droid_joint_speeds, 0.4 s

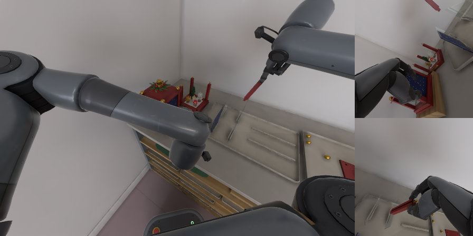R joints 72 112 -59 124 76 -87 94, 509 -449 279, 8 4 -100, 51 -86 1, 5, tips 17 30 123, 25 59 125, 6 44 73, -13 40 65. L joints 103 30 -86 123 -149 97 -98, 457 -86 146, 61 21 -76, -74 48 -46, 17, tips 17 -23 124, 25 -69 125, 6 -44 75, -13 -40 67. Torso joints 541. Base. Camera 129 -15 516, 68 -13 -72, -18 -98 0

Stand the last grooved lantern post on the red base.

[0.32, -0.67, -0.14, -0.10, -0.14, -0.37, 0.49, 0.97, 0.000, 0.000, 0.000, 0.000, 0.000, 0.000, 0.000, 0.000, 0.000, 0.000, 0.000, 0.000, 0.00, 0.00, 0.00, 0.00, -0.01, 0.00, 0.00, 0.83, 0.000, 0.000, 0.000, 0.000, 0.000, 0.000, 0.000, 0.000, 0.000, 0.000, 0.000, 0.000, 0.002, 0.000, 0.000, 0.000]
